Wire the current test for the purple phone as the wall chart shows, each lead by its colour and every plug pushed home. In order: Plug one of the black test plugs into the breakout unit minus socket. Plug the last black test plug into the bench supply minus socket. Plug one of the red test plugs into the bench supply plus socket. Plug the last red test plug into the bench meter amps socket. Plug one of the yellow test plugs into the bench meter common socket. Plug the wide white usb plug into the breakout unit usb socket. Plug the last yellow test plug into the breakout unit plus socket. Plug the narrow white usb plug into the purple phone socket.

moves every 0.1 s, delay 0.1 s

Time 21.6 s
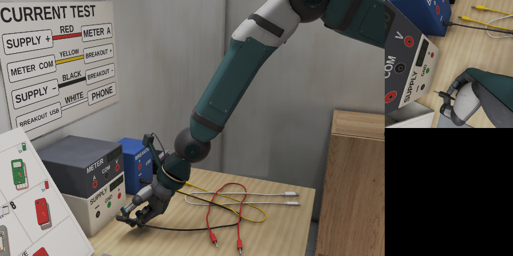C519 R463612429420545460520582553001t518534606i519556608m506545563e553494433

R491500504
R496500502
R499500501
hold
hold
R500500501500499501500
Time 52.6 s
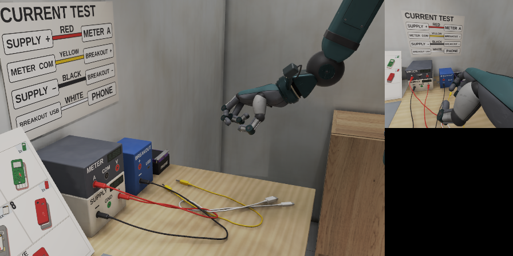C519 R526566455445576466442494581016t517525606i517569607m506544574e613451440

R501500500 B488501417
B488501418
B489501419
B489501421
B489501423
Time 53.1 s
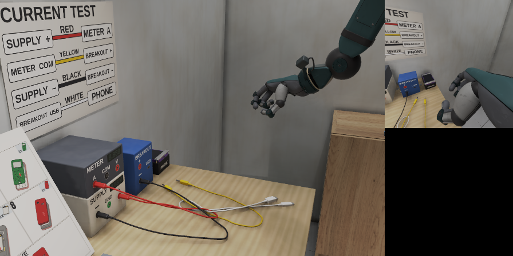C519 R547566487437576485470494595016t517525606i517569607m506544574e625451446

R500500500 B489501426
B490501429
B490501434
B491501438
B492501443
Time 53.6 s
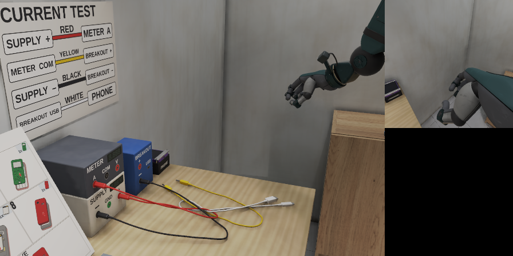C519 R572566509436576503498494600016t517525606i517569607m506544574e636451448

R500500500 B493501448
B493501454
B494501459
B495501465
R500500500 B496501471
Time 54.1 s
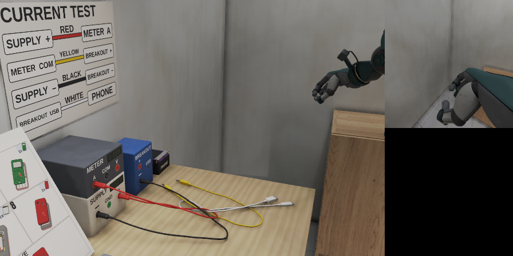C519 R593566519437576516517494598016t517525606i517569607m506544574e643451447

B497501478
B498501485
R499500499 B499501491
B502501497
R500500500 B511501499
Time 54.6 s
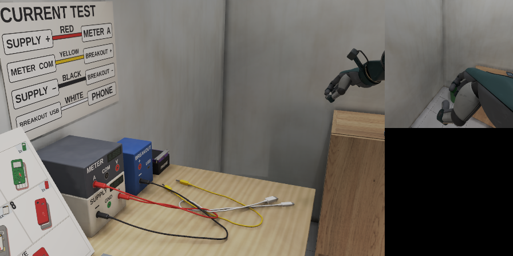C519 R601566522439576520525494597016t517525606i517569607m506544574e646451446

B524500499
B538500496
B548500496
B555500496
B559500496
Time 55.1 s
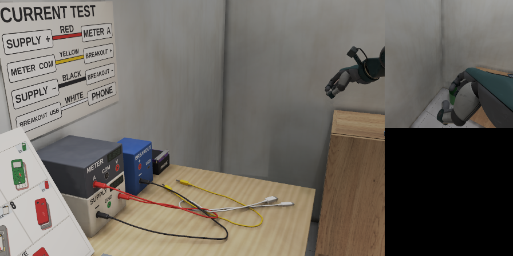C519 R607566536438576520524494597016t517525606i517569607m506544574e652451461

B558499496
B554499496
B546499498
B535500500
B522500500
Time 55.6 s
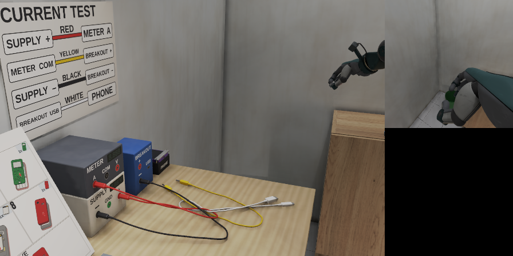C519 R619566565439576520525494597016t517525606i517569607m506544574e664451488

hold
hold
hold
hold
hold
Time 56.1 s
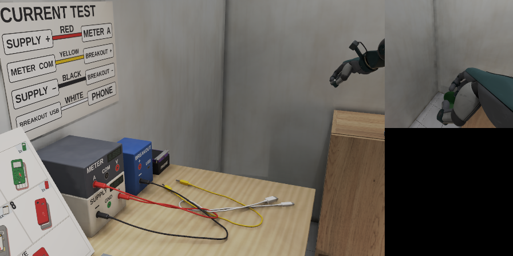C519 R622566569439576521525494597016t517525606i517569607m506544574e666451493

hold
hold
hold
hold
hold
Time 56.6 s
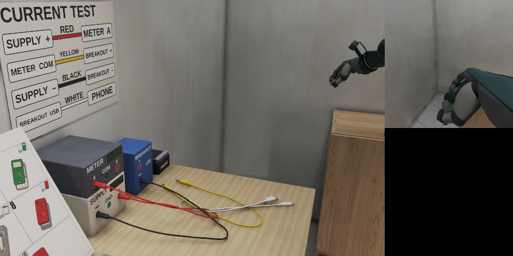C519 R621566569439576520525494597016t517525606i517569607m506544574e666451493

B502500504
B506500510
B511500516
B515500522
B518500528
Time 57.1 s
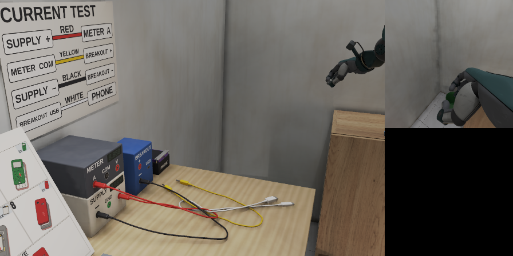C519 R618566570438576518521494598016t517525606i517569607m506544574e666451495

R499500500 B522501535
B526501541
R500500500500500500500 B529501544
R500500500 B532501550
B536502557
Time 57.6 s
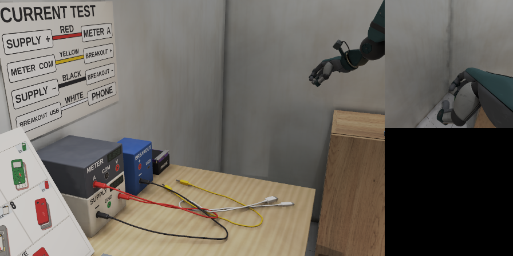C519 R604566573436576508506494600016t517525606i517569607m506544574e663451506

B539502562
B541502565
B543503570
B546503574
R499500499 B548503575
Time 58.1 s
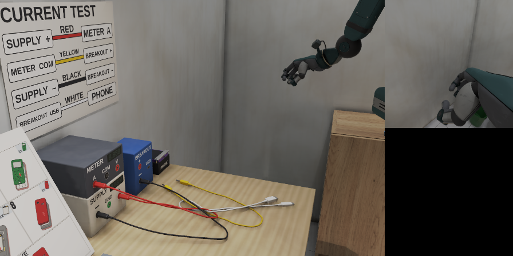C519 R581566572436576492480494598016t517525606i517569607m506544574e655451522

B549504577
B550504580
B551504580
B552504582
B552504583
